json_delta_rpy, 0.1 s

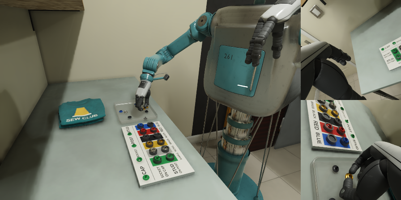R 464 -227 35, 3 2 -100, 88 47 3, 4, tips 18 32 106, 18 60 109, 7 44 69. L 398 222 349, 0 0 -100, -100 0 0, 96, tips 15 12 123, 21 -106 124, 4 -106 125. Base. Camera 866 431 429, -51 -76 -41, -83 56 0

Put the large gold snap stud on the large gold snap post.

{"right": {"position": {"x": 6.8, "y": 22.4, "z": 0.6}, "grip": 0.02}}
